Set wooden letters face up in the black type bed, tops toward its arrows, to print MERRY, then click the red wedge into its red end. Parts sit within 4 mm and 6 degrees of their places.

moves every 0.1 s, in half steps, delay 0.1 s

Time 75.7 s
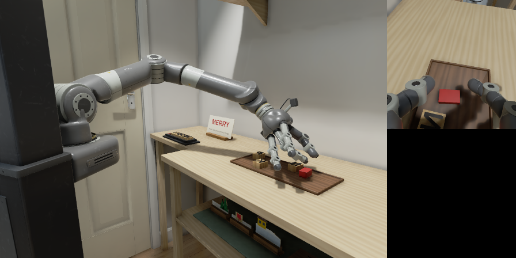C512 R585556423553562442427498432050t500463676i530625657m500535678r470625657e460488498

hold
hold
R500506500t500502500m500496499r500500501
R500512500t500505499i500496504m500492498r500496504
R499524501t500502500i500500501m500497500r500499501
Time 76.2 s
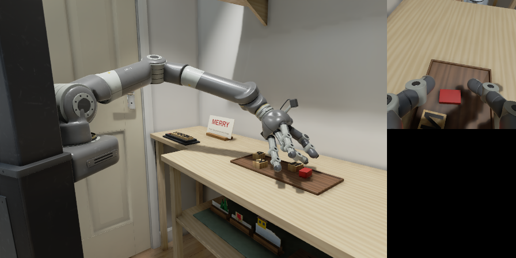C512 R585558423553562442427499432045t500464676i530624657m500532678r470625657e460489498

R499534501i500501499m500501500
R500538500r500503497
R500536500r500504496
R499526499i500503497
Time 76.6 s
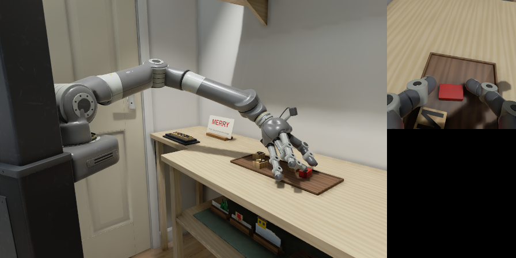C512 R585566423553562442427499432045t500465676i530622659m500533678r470622660e461493499

R500516500
R500506500r500504496
R499502501r500503497
hold
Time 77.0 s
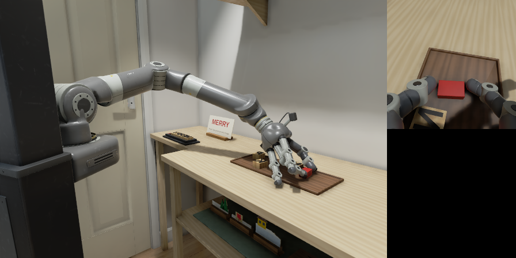C512 R585568423553562442427499432045t500465676i530622659m500533678r470621660e461495499

hold
Rt500504500i500502498m500497500
Rt500505500m500496500
hold
Rt500501500i500503497m500499500
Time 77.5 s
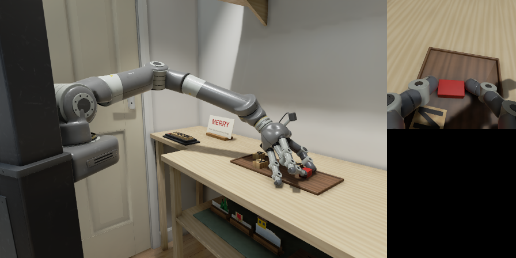C512 R585568424553562442427499432039t500469676i530621660m500530678r470621660e461495499

Rt500503499i500502498m500495499r500503498
Rt500507498i500499501m500488497r500499501
R500498500t500510497i500495504m500484495r500494505
R500490500i500492506m500486496r500492506
R500480500t500511497i500492506m500486496r500491507
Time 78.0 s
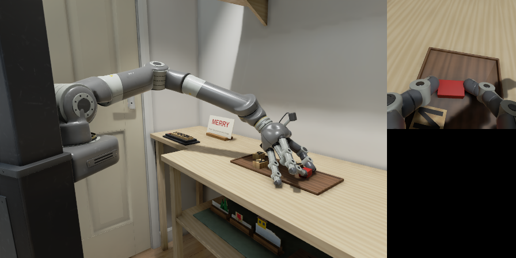C512 R585567424553562442427499432035t500469675i530617663m500528677r470619662e461494499

R497464503i500492506r500493505
R493448507500496500500i500492505r500492505
R480446522500486500500i500495503m500485496
R463456540500476500500i500498501r500494504
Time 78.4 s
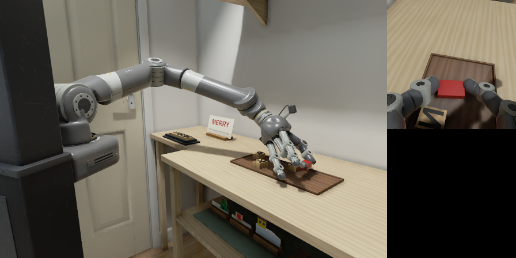C512 R584558425555562443429499430035t500470675i530607671m500528677r470608670e457485499

R450474554500466500500i500496502r500494504
R442488560500460500500
R439496563500460500500i500495503r500498501
R439500566500458500500i500495502
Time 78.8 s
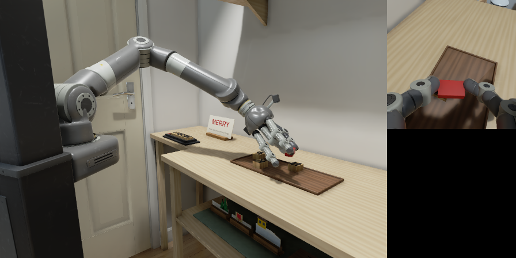C512 R573554437568562460450499413035t500470675i530603673m500528677r470602674e442462494

R440502568500458500500
R438500568500456500500i500497501r500499500
R435500571501454501500i500496502
R434500575501450501500
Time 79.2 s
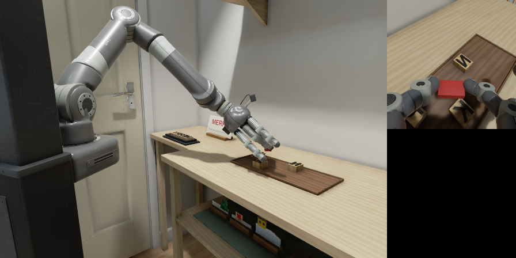C512 R559554453578561484481498402035t500470675i530598675m500528677r470601674e436441476

R428500584501446501500r500497501
R423498589501442501500
R423498589501440501500i500499500r500496502
R424500588501442501500r500496502
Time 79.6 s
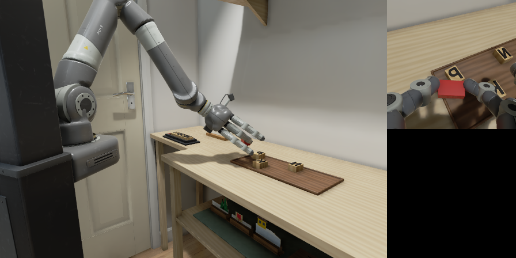C512 R543554473578561516522497403035t500470675i530595676m500528677r470598675e434429456

R424502591503442503500e505480450
R424502591502440504500e507486463
R427502588500440503500e509492473
R427502588500440503500e512498484
